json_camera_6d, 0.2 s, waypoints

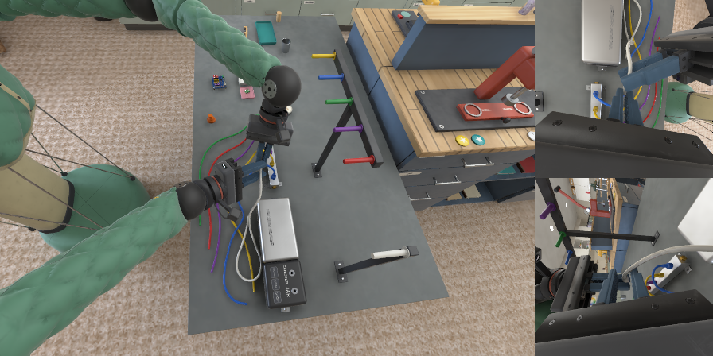R -18 -23 644, 80 -36 48, -6 75 66, 23. L -17 -49 663, -23 74 63, -97 -15 -18, 5. Camera 742, 8 -45 -89
{"right": {"position": [-0.018, -0.023, 0.644], "rotation": [0.596, 0.556, -0.579, -0.056, 0.748, 0.661], "gripper": 0.023}, "left": {"position": [-0.017, -0.049, 0.663], "rotation": [0.037, 0.658, -0.752, -0.972, -0.151, -0.179], "gripper": 0.005}}

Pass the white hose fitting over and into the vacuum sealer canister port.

{"right": {"position": [-0.018, -0.024, 0.644], "rotation": [0.596, 0.556, -0.580, -0.056, 0.749, 0.660], "gripper": 0.000}, "left": {"position": [-0.017, -0.049, 0.663], "rotation": [0.037, 0.657, -0.753, -0.972, -0.152, -0.180], "gripper": 0.000}}
